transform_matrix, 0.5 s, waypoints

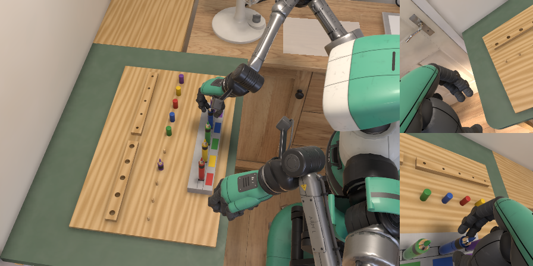R 485 -137 116, 0 0 -100, 85 -53 0, 25, tips 15 27 124, 23 67 126, 6 67 125, -10 41 66, -22 40 59. L 381 248 280, 0 -1 -100, -99 -15 1, 42, tips 15 -18 124, 23 -75 125, 6 -75 125, -10 -40 66, -21 -39 59. Base. Camera 387 698 1121, 9 -59 -80, -99 -15 0
right matrix: 0.529 0.848 0.001 0.485 0.848 -0.529 -0.003 -0.137 -0.002 0.002 -1.000 0.116; gripper: 0.025; thumb: 0.015 0.027 0.124; index: 0.023 0.067 0.126; middle: 0.006 0.067 0.125; ring: -0.010 0.041 0.066; little: -0.022 0.040 0.059
left matrix: 0.147 -0.989 -0.005 0.381 -0.989 -0.147 -0.011 0.248 0.010 0.006 -1.000 0.280; gripper: 0.042; thumb: 0.015 -0.018 0.124; index: 0.023 -0.075 0.125; middle: 0.006 -0.075 0.125; ring: -0.010 -0.040 0.066; little: -0.021 -0.039 0.059
base: 0.000 0.000 0.000

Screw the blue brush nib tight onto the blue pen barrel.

right matrix: 0.510 0.860 0.000 0.487 0.860 -0.510 -0.002 -0.137 -0.002 0.001 -1.000 0.116; gripper: 0.011; thumb: 0.015 0.034 0.125; index: 0.024 0.058 0.126; middle: 0.006 0.059 0.126; ring: -0.010 0.041 0.065; little: -0.021 0.040 0.059
left matrix: 0.147 -0.989 -0.005 0.380 -0.989 -0.147 -0.010 0.249 0.010 0.006 -1.000 0.279; thumb: 0.015 -0.017 0.124; little: -0.021 -0.040 0.059
